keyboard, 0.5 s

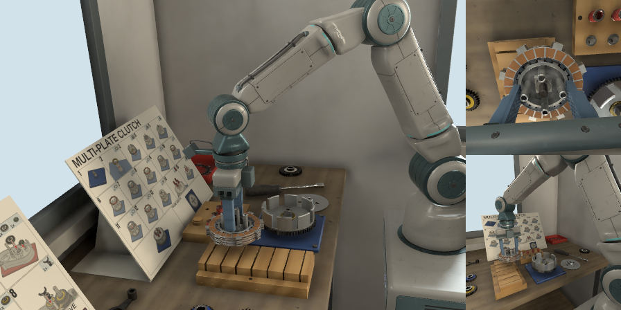R -24 471 878, 0 100 0, 25 0 97, 58. Base. Camera 1402, -2 35 94, 100 6 0

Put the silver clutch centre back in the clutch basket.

> d99 r13 w96 x8
